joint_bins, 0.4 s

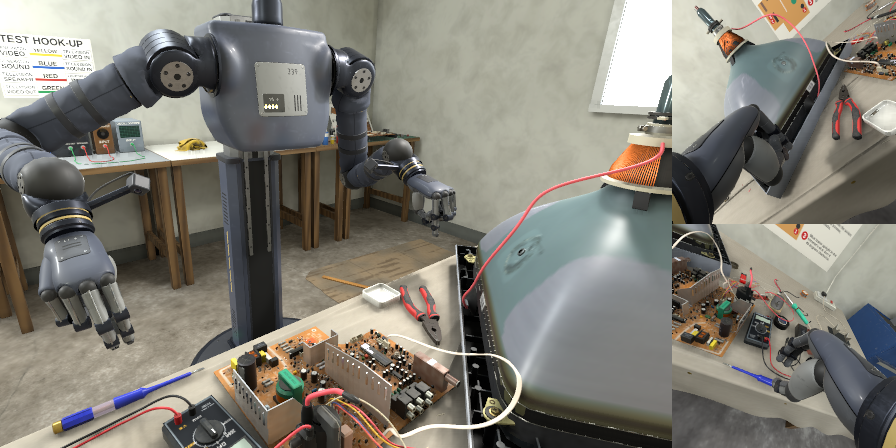R joints -27 60 15 116 52 -42 22, 451 -407 803, 16 14 -98, 99 -2 16, 25, tips 14 27 124, 24 67 126, 7 67 125, -10 41 61, -22 39 55. L joints -21 17 -4 139 2 -60 15, 419 222 811, 34 -1 -94, -94 3 -34, 0, tips 21 -44 80, 18 -47 124, 6 -44 75, -10 -40 66, -22 -39 60. Torso joints 644. Base. Camera 955 -409 1108, -78 53 -34, 55 83 2

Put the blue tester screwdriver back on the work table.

98 126 167 147 138 131 110 69 128 128 128 128 128 128 128 128 128 128 128 130 128 128 129 128 128 128 128 128 128 128 0 128 128 128 128 128 128 128 128 128 128 128 128 128 128 128 128 128 128 128
